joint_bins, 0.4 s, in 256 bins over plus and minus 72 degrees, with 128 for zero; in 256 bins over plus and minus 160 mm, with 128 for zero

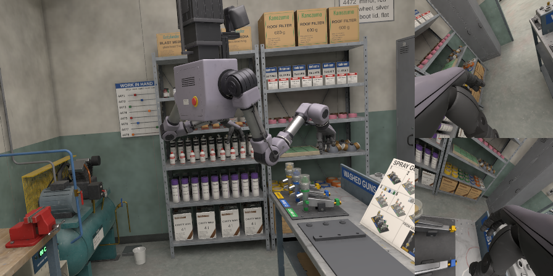R joints 18 -5 113 10 -96 -20, 526 -205 266, 0 0 -100, 91 42 0, 61, tips 15 9 124, 24 85 125, 5 85 125, -11 40 66, -27 37 59. L joints -16 48 137 28 -76 34, 400 362 282, 0 0 -100, -100 0 0, 96, tips 15 12 123, 26 -105 124, 5 -106 125, -16 -106 122, -40 -102 103. Torso joints 655. Base. Camera -787 -1333 583, 50 86 -13, 86 -51 -8

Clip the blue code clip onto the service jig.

131 125 131 121 123 133 164 128 128 128 128 128 128 128 128 128 128 128 128 128 128 128 128 128 128 128 128 128 255 128 128 128 128 128 128 128 128 128 128 128 128 128 128 128 128 128 128 128
